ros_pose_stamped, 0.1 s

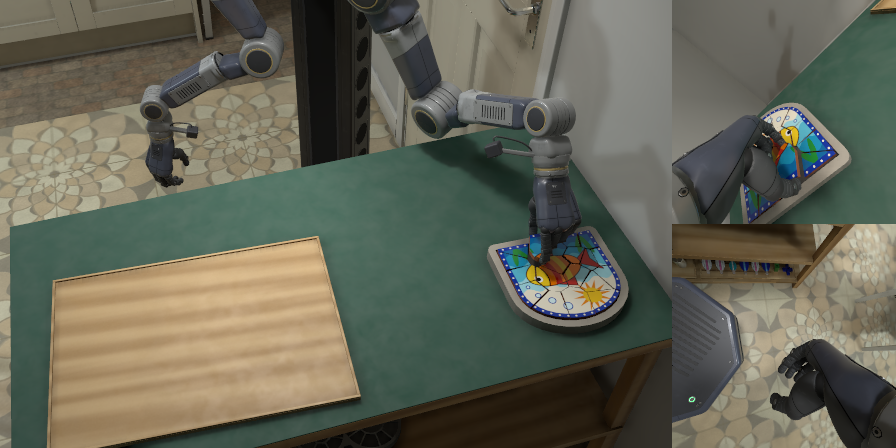R 171 -294 545, -56 0 -83, 83 0 -56, 32, tips 15 23 124, 21 70 125, 4 70 125, -12 70 122, -28 73 109. L 279 654 873, 0 0 -100, -81 -58 0, 36, tips 15 -11 124, 15 -78 125, 6 -45 63, -10 -42 56, -22 -42 51. Base. Camera 1293 812 1984, -59 -34 -74, -48 87 -2
right_pose: {position: {x: 0.1711, y: -0.2942, z: 0.5445}, orientation: {x: -0.677, y: -0.675, z: 0.209, w: 0.207}}
right_gripper: {position: 0.0315}
right_thumb: {thumb_x: 0.0150, thumb_y: 0.0233, thumb_z: 0.1242}
right_index: {index_x: 0.0209, index_y: 0.0699, index_z: 0.1255}
right_middle: {middle_x: 0.0041, middle_y: 0.0697, middle_z: 0.1254}
right_ring: {ring_x: -0.0124, ring_y: 0.0701, ring_z: 0.1218}
right_little: {little_x: -0.0276, little_y: 0.0726, little_z: 0.1094}
left_pose: {position: {x: 0.2790, y: 0.6544, z: 0.8728}, orientation: {x: -0.889, y: 0.458, z: -0.003, w: 0.000}}
left_gripper: {position: 0.0355}
left_thumb: {thumb_x: 0.0147, thumb_y: -0.0108, thumb_z: 0.1244}
left_index: {index_x: 0.0152, index_y: -0.0778, index_z: 0.1253}
left_middle: {middle_x: 0.0062, middle_y: -0.0448, middle_z: 0.0628}
left_ring: {ring_x: -0.0105, ring_y: -0.0422, ring_z: 0.0561}
left_little: {little_x: -0.0220, little_y: -0.0419, little_z: 0.0508}
base: {forward: 0.0000, left: 0.0000, turn_left: 0.000}

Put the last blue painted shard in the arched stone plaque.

right_pose: {position: {x: 0.1711, y: -0.2943, z: 0.5444}, orientation: {x: -0.677, y: -0.675, z: 0.209, w: 0.207}}
right_thumb: {thumb_x: 0.0150, thumb_y: 0.0227, thumb_z: 0.1244}
right_index: {index_x: 0.0209, index_y: 0.0700, index_z: 0.1255}
right_ring: {ring_x: -0.0125, ring_y: 0.0700, ring_z: 0.1218}
right_little: {little_x: -0.0275, little_y: 0.0725, little_z: 0.1094}
left_pose: {position: {x: 0.2789, y: 0.6530, z: 0.8685}, orientation: {x: -0.889, y: 0.458, z: -0.003, w: 0.000}}
left_gripper: {position: 0.0200}
left_thumb: {thumb_x: 0.0156, thumb_y: -0.0229, thumb_z: 0.1234}
left_index: {index_x: 0.0162, index_y: -0.0662, index_z: 0.1244}
left_middle: {middle_x: 0.0062, middle_y: -0.0449, middle_z: 0.0628}
left_ring: {ring_x: -0.0107, ring_y: -0.0424, ring_z: 0.0560}
left_little: {little_x: -0.0213, little_y: -0.0410, little_z: 0.0513}
base: {forward: 0.0001, left: -0.0001, turn_left: 0.000}
